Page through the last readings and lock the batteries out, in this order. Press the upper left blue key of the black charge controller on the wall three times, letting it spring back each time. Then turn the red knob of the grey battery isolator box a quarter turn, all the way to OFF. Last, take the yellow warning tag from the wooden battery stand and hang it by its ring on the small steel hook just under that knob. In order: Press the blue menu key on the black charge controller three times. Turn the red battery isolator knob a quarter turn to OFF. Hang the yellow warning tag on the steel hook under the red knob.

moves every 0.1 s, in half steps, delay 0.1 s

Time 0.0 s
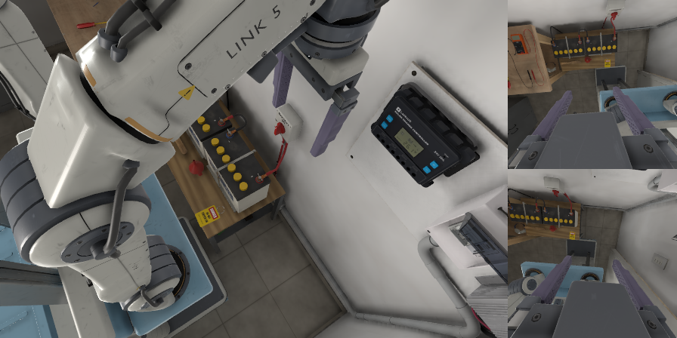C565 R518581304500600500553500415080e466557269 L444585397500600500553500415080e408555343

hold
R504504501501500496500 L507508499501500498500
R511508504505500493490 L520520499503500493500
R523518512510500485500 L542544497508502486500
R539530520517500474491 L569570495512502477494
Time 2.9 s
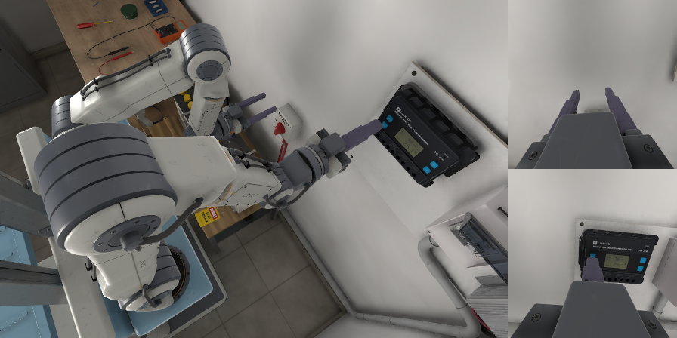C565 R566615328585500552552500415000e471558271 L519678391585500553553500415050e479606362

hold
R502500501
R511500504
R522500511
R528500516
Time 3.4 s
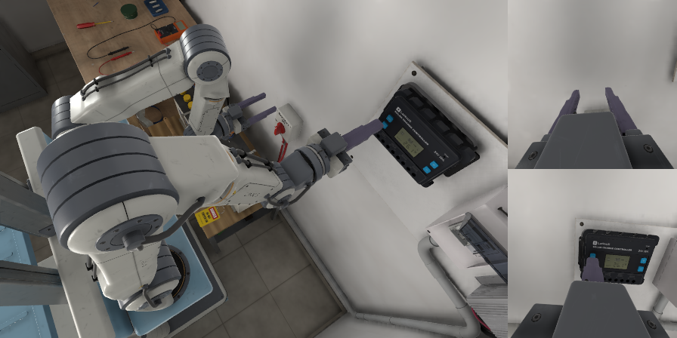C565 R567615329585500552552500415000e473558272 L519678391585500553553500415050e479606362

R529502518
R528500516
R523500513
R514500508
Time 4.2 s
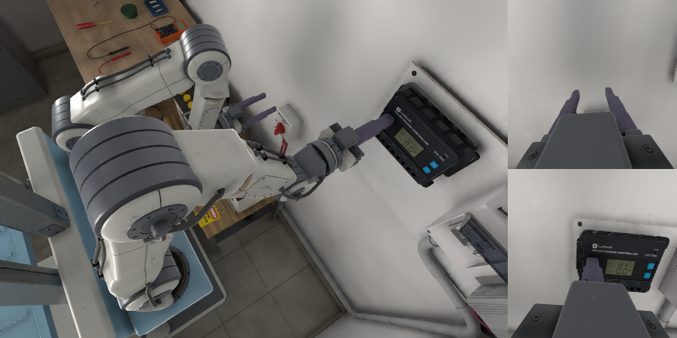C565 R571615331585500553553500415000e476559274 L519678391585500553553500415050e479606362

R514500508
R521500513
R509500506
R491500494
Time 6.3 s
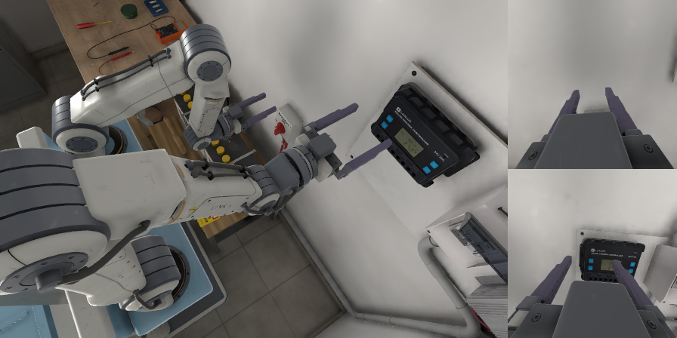C565 R558607323585500553553500415080e459556264 L519678391585500553553500415050e479606362

R499516502e500516500 L500516500e499516502
R500528500e498530499 L500528500e499530502
R500540500e496544499 L500540500e497540501
R500548500e502548501 L500550500e501550503
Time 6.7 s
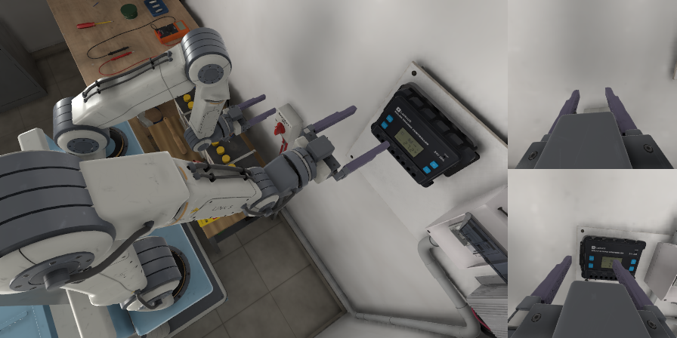C565 R558611324585500553553500415080e459560264 L519681391585500553553500415050e479610362

R498560499e509550506 L500560500e506562502
R500558500e507550505 L500558500e504560501
R500552500e504550501 L500552500e502554501
R500548500e500550500 L500548500e499548502
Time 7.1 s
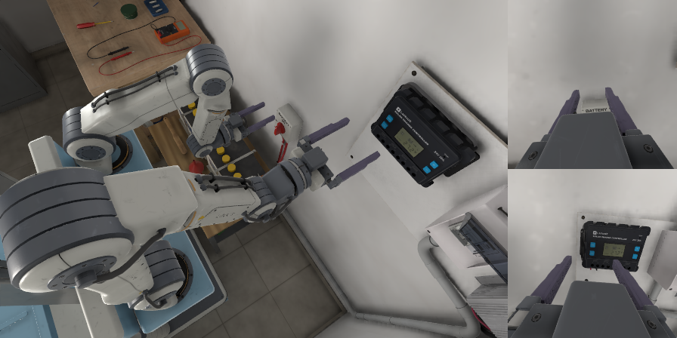C565 R558621324585500553553500415080e461569265 L519692391585500553553500415050e479621362

R500548500e500550500 L500548500e499548502
R500550500e500550500 L500550500e499550502
R500550500e500550500 L500550500e500552500
R500548500e498550499 L500548500e500548500
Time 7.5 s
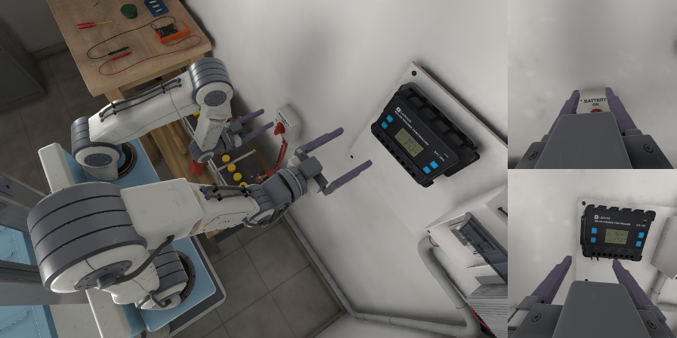C565 R558630324585500553553500415080e461578265 L519701391585500553553500415050e479630362

R500548500e498550499 L500548500e500548500
R500548500e498550499 L498548499e499548502
R500548500e498550499 L500550500e499550502
R500550500e500550500 L500550500e499552502
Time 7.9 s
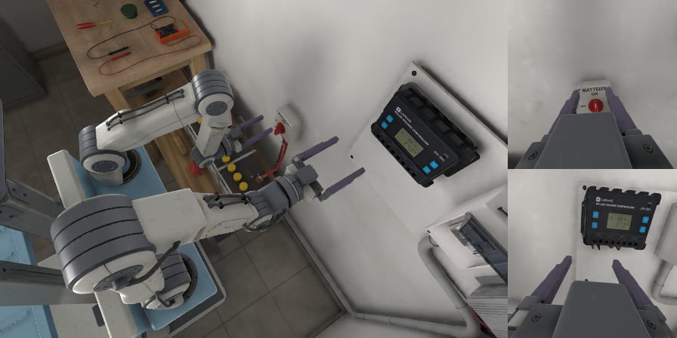C565 R558639324585500553553500415080e461587265 L519710391585500553553500415050e479639362

R498548499e498550499 L500548500e500548500
R500550500e500550500 L500550500e500550500
R500548500e500550500 L500548500e500550500
R500548500e500548500 L500548500e500548500
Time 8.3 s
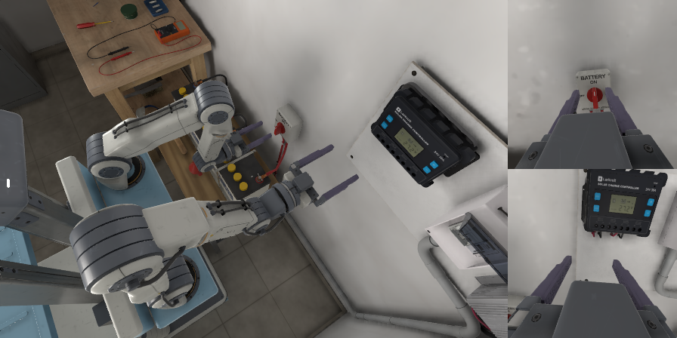C565 R558649324585500553553500415080e461596265 L519719391585500553553500415050e479648362

R500544500e496548499 L500544500e497544501
R500536500e490548494 L500536500e494536500
R500524500e490536494 L500526500e494524500
R498512499
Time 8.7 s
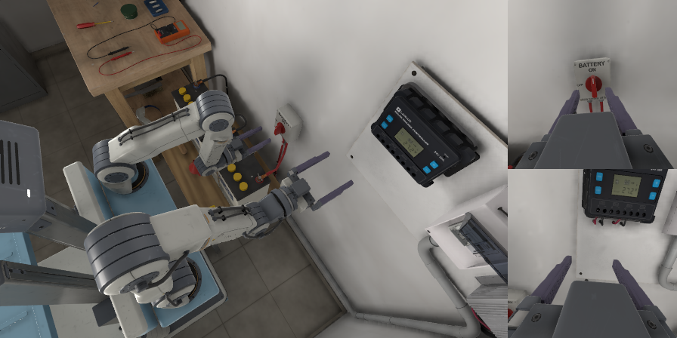C565 R558656324585500553553500415080e459605264 L519727391585500553553500415050e479655362

hold
hold
hold
hold
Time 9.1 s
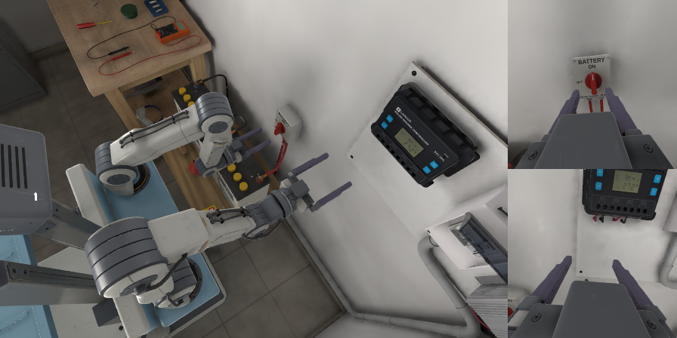C565 R558657324585500553553500415080e459605264 L519728391585500553553500415050e479655362

hold
L509500504
L520500510500500500489
L536500519
L544500524500500500490
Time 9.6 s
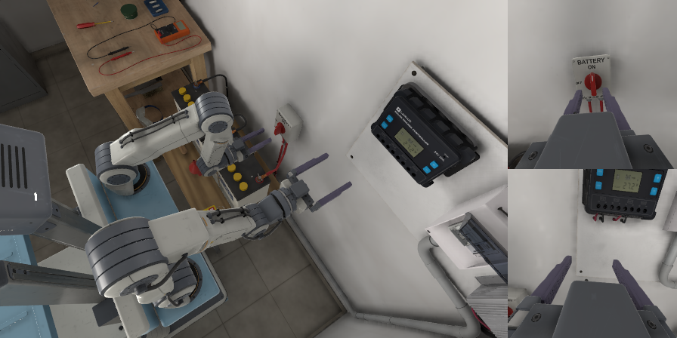C565 R558657323585500553553500415080e459605264 L522728393585500553553500415039e478655363

L546500525
L542500523
L537500521
L527500517
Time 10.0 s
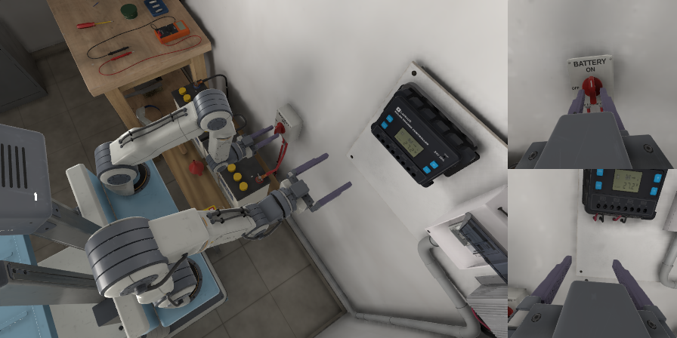C565 R558657324585500553553500415080e459605264 L530728397585500553553500415029e477654364

L517500511
hold
hold
hold
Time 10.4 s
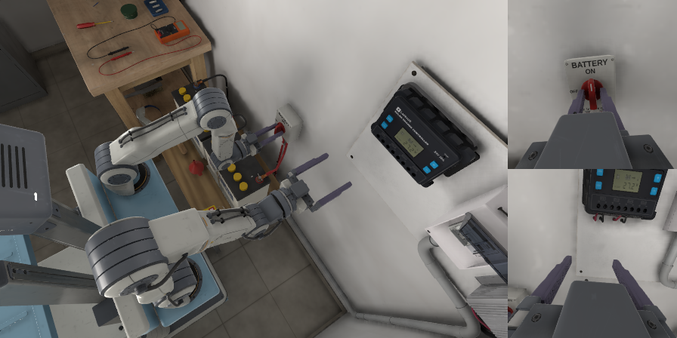C565 R558657324585500553553500415080e459605264 L532728399585500553553500415029e477654365

L498500499500500500471
hold
hold
L500500500
L500500500491500494500
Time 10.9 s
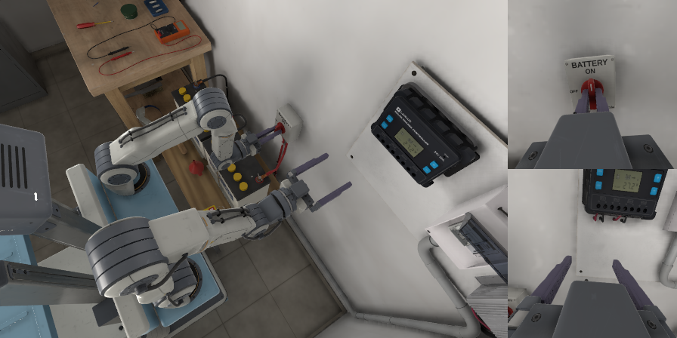C565 R558657324585500553553500415080e459605264 L532728399585500553553500415012e477654365

L500500500475500486500
L500500500455500471500
L500500500433500458500
L500500500416500447500
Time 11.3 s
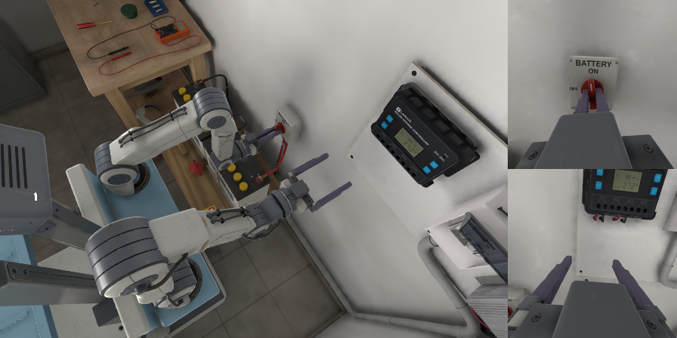C565 R558657323585500553553500415080e459605264 L532728399585500553551473418012e477654365

L500500500403500440500
L500500500398500438500
L500500500395500434500
L500500500400500438500
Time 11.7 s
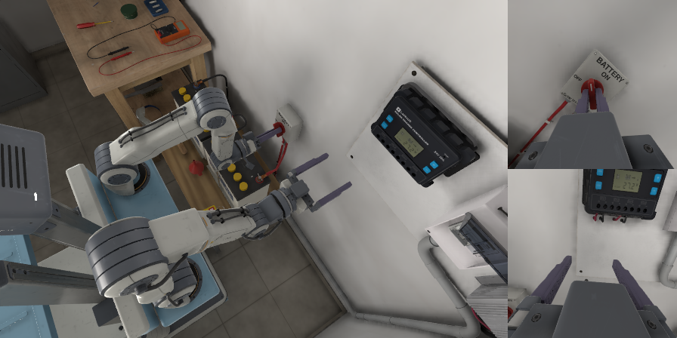C565 R558657323585500553553500415080e459605264 L532728399585500553528415455012e477654365

L500500500412500445500
L500500500431500457500
L500502500452500470500
L500502500471500482500
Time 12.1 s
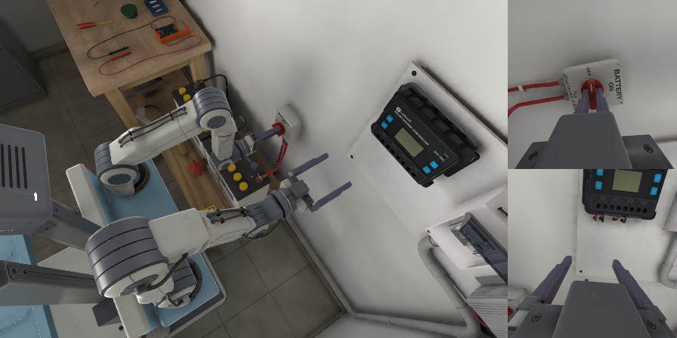C565 R558657323585500553553500415080e459605264 L532727399585500552500400499012e477654365

hold
hold
hold
L500500500494500498514
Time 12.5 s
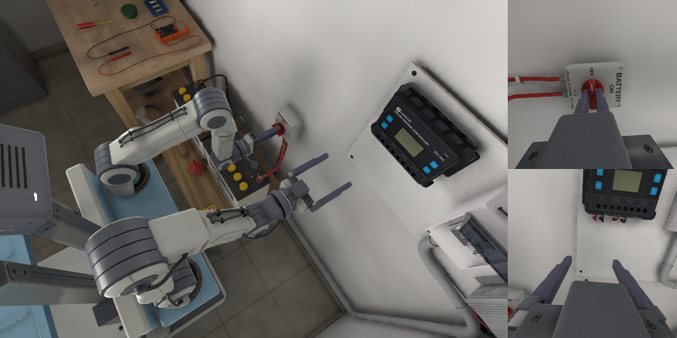C565 R558657323585500553553500415080e459605264 L532728399585500552498400503012e477654365

hold
hold
R500500500
L496500499
L485500490
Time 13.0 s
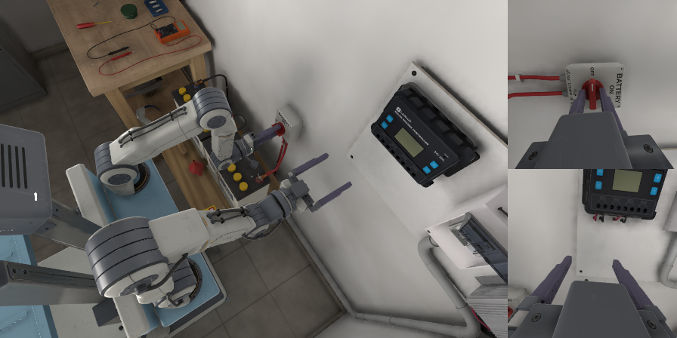C565 R558657324585500553553500415080e459605264 L532728399585500552497400505026e477654365

L469500481501500503500
L456506470504504517500
L448512464507508531506
L448526462510512549500
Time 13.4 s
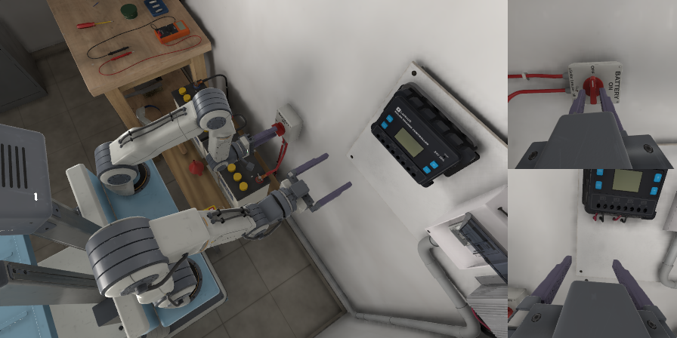C565 R558657324585500553553500415080e459605264 L526728395586505551503400504026e476651364

L454542464511518558500
L460554465513522565500
L462562465513526565508
L463564464511528565500
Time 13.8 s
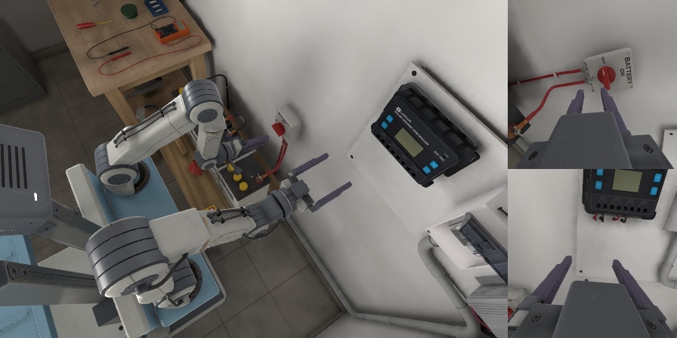C565 R558657324585500553553500415080e459605264 L518736388584532543538408495040e470641363

L461564463511530565500
L455562462509534564500
L452560459507536563508
L444558456506538561500
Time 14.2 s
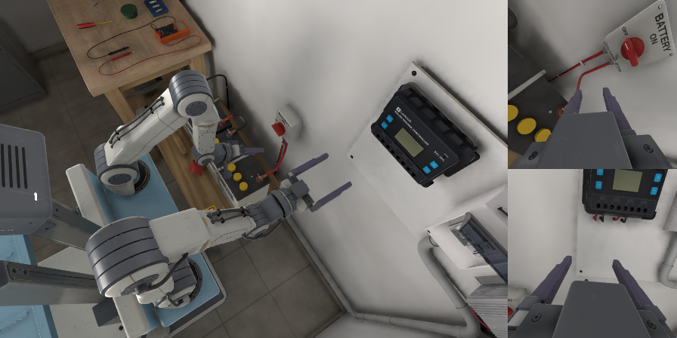C565 R558657323585500553553500415080e459605264 L511748381572562531569431478048e465634362

L439554452504540560500
L428554448505544558500
L424550444503546557508
L414552435502548555500
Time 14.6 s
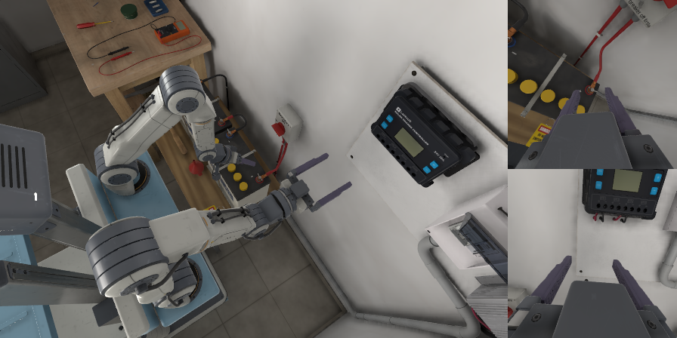C565 R558657324585500553553500415080e459605264 L499758373551584517581460456056e462631360

L409550431499550551500
L402560428497550551500
L401572430498550549510
L410596440497546540500
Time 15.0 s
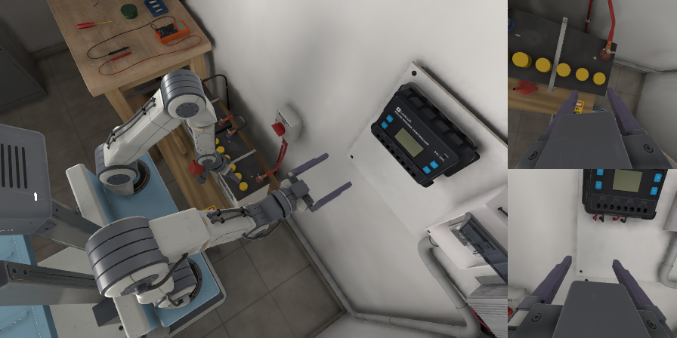C565 R558657324585500553553500415080e459605264 L483768360524597505572485432066e467634356

L422618454496538531500
L437636468497528523500
L452644479499520514514
L465646486498514510500
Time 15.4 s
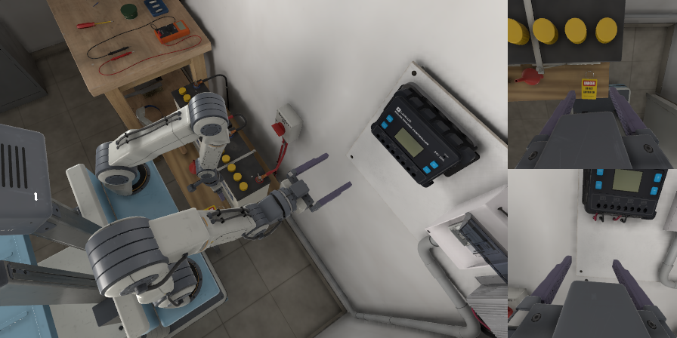C565 R558657324585500553553500415080e459605264 L469790352506600500556497417079e482658355

L472648489499510508500
L476644490500510506500
L480636492502510505500
L483606493501508503500
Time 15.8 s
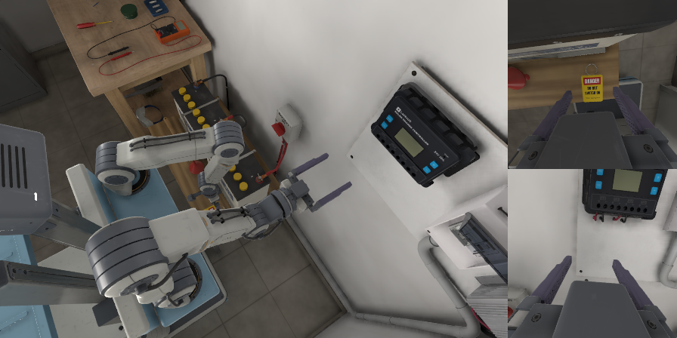C565 R558657324585500553553500415080e459605264 L464817350501600499550499413080e487687354

L490572494502506501500
L494536498
L498514499
hold
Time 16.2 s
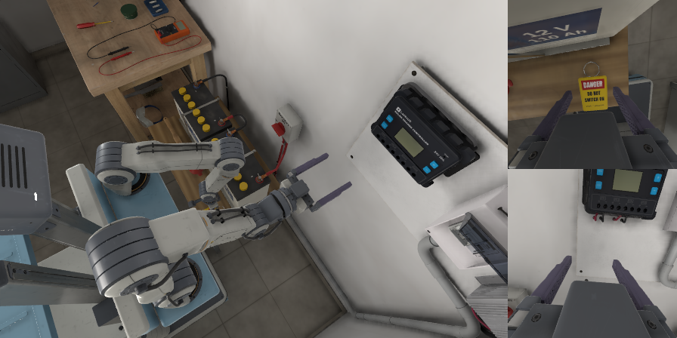C565 R558657324585500553553500415080e459605264 L462829349500600500546500411080e487697353

hold
L499516497
L497534497
L497554497
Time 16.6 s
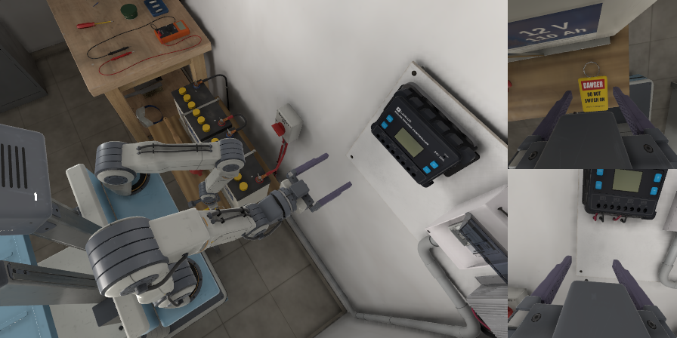C565 R558657324585500553553500415080e459605264 L462831349500600500547500412080e487700352

L497562497
L497556497
L499544497
L500532500
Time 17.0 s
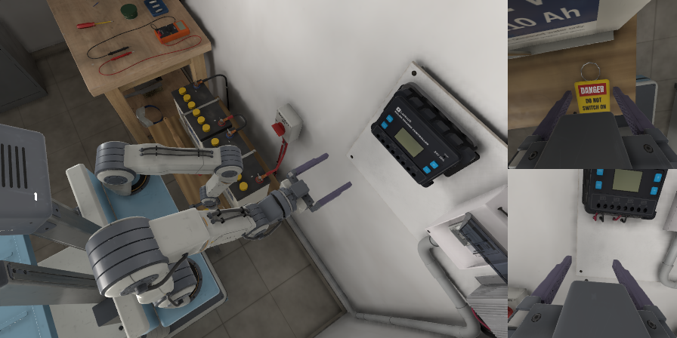C565 R558657324585500553553500415080e459605264 L462841348500600500547500411080e485709351

L500524500
L500514500
hold
L498504499500500500496
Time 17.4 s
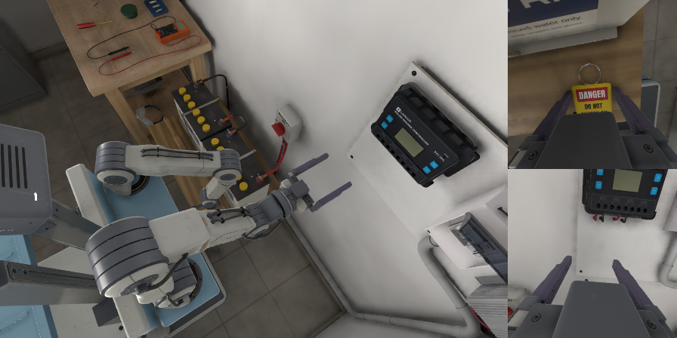C565 R558657324585500553553500415080e459605264 L462845348500600500547500412080e484712351

hold
L498504499500500500496
hold
hold
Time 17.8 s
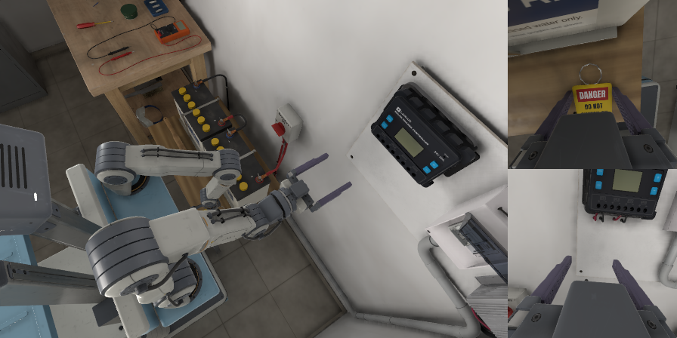C565 R558657323585500553553500415080e459605264 L462845348500600500547500412075e484712351

hold
L500502500
L500494500
L500482500
L500460500
L498446499
L500448500
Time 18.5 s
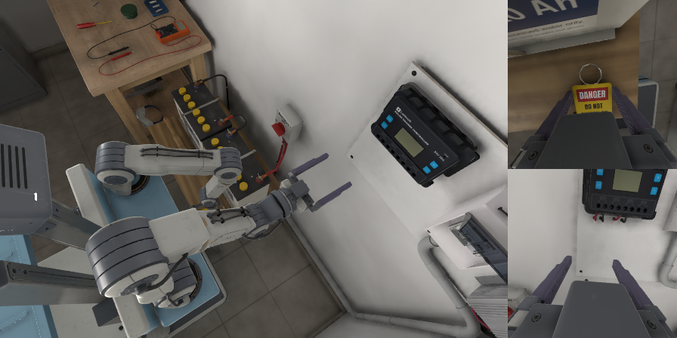C565 R558657324585500553553500415080e459605264 L462839348500600500547500412075e486707352

L500462500
L500478500
hold
hold
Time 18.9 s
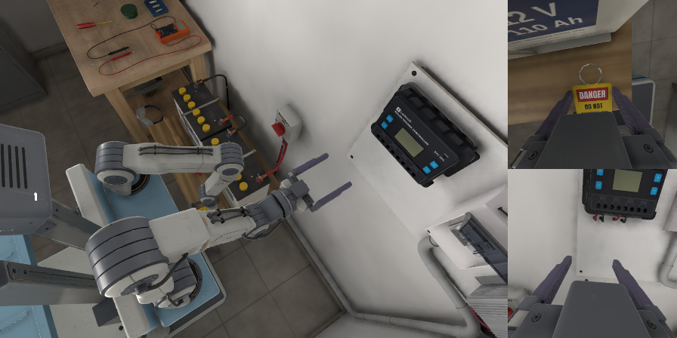C565 R558657324585500553553500415080e459605264 L462834348500600500547500412075e487702352

hold
L501484503501498503500
L502464505501494507500
L502428505503492510500
L504398506504492510500
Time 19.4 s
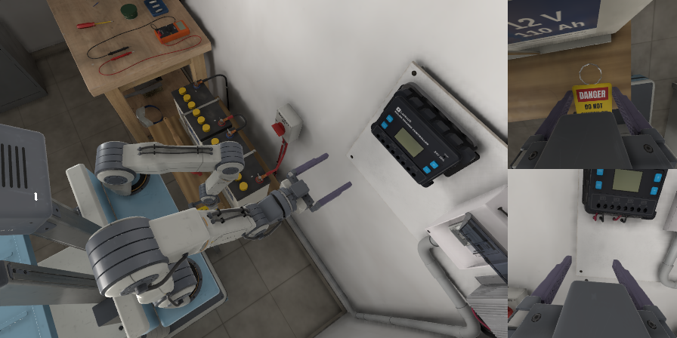C565 R558657324585500553553500415080e459605264 L462830349498600501549502413075e487695352

L503372503507492509500
L503360499506494507500
L505356493506496502500
L509356488
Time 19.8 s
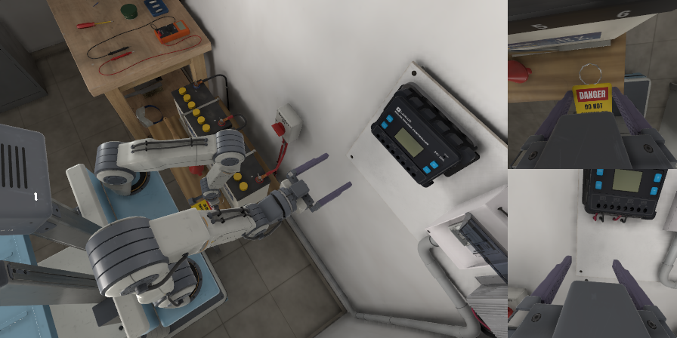C565 R558657324585500553553500415080e459605264 L463807349493600504552507415075e486669348

L514356486501500498500
L521358485498502495500
L542366497498504484500
L567380516500506474500
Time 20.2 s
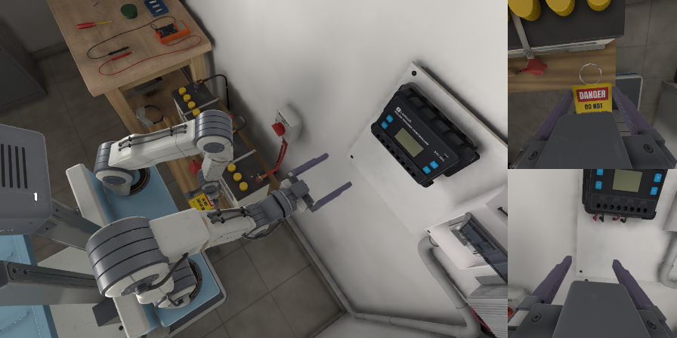C565 R558657324585500553553500415080e459605264 L466781347496600504552506415075e474641344

L592404544508506464500
L611426568516504455500
L618444588525502450500
L616450598530500445500
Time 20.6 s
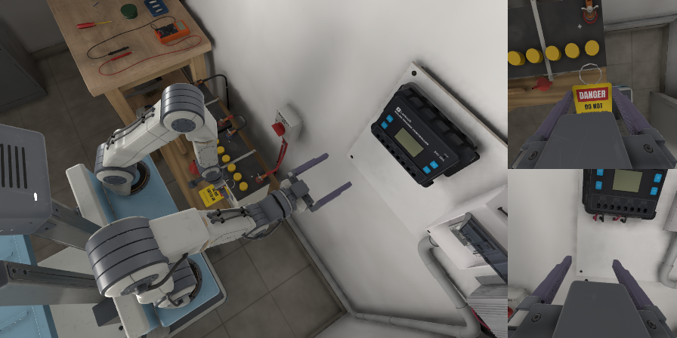C565 R558657324585500553553500415080e459605264 L482764355519598510550499413075e463628349

L606450596536496443500
L595450590538496442500
L585454579540496443500
L575456571540496443500
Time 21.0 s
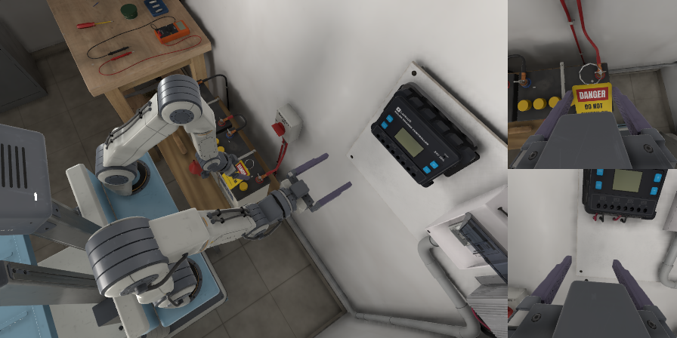C565 R558657323585500553553500415080e459605264 L501755372550581530551500414075e465631352

L569462564540496443500
L564466560538498442500
L559476556536500441500
L555482552535500441500
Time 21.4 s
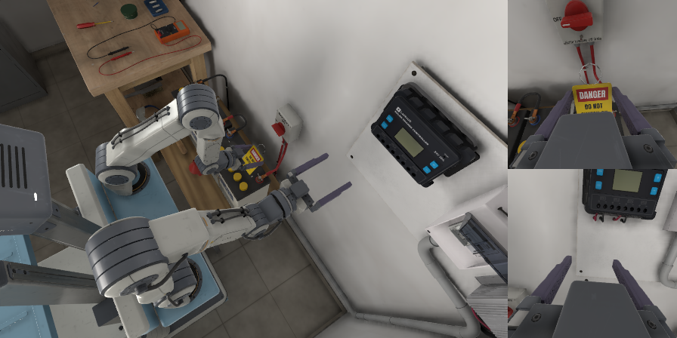C565 R558657324585500553553500415080e459605264 L514748384573549547553502415075e475646357

L550490546534502442500
L545494538530502445500
L534498529523502458500
L523498518516502470500
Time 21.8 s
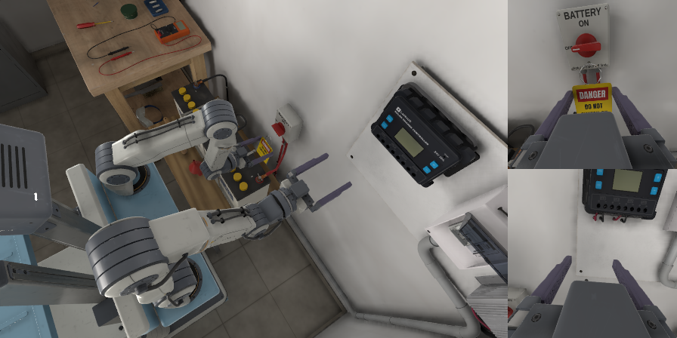C565 R558657324585500553553500415080e459605264 L523747393584511553553501415075e483670363

L512498509509502484500
hold
hold
hold
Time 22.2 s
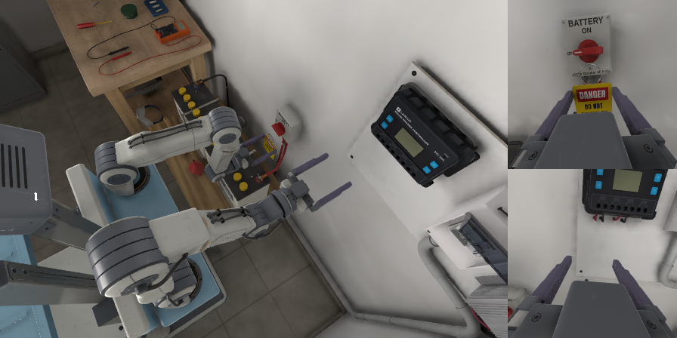C565 R558657324585500553553500415080e459605264 L525746394585500552552500415075e483674365

L512500507
L525500514
L532500522
L532500522
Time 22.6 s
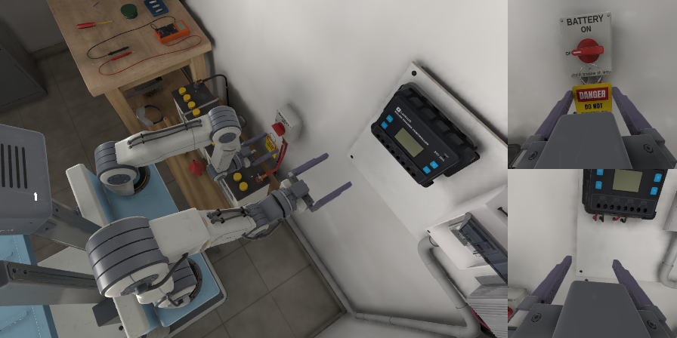C565 R558657324585500553553500415080e459605264 L529747396585500552552500415075e483674366

L527504517
L519510512
L510514506
L506516502
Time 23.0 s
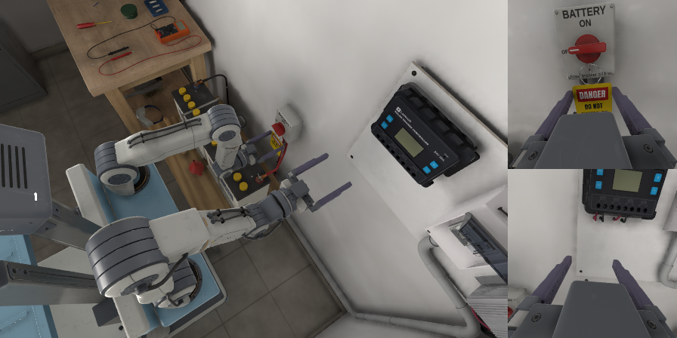C565 R558657324585500553553500415080e459605264 L533748399585500553553500415075e483675367

L502512501
hold
hold
hold
L500500500500500500510
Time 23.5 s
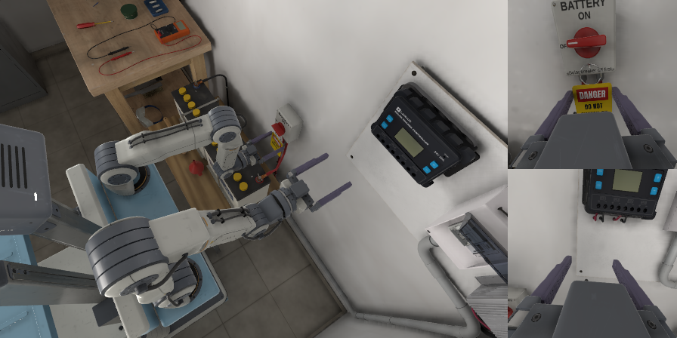C565 R558657324585500553553500415080e459605264 L533750399585500552552500415075e483676367

hold
hold
hold
hold
